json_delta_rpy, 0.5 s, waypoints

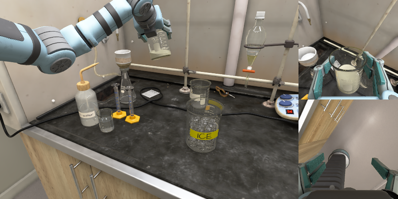R 553 -211 206, 0 0 -100, 0 -100 0, 120. L 454 696 295, 35 79 -50, 94 -27 23, 79. Camera 318 -11 400, 12 88 -46, 99 -16 -5

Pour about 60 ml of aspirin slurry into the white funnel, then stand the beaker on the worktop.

{"right": {"position": {"x": -0.3, "y": -0.5, "z": 0.0}, "rotation": {"roll": 0.1, "pitch": 0.0, "yaw": 0.0}}, "left": {"position": {"x": -13.2, "y": 49.9, "z": 0.6}, "rotation": {"roll": -4.6, "pitch": -2.5, "yaw": 17.3}, "grip": 0.55}}
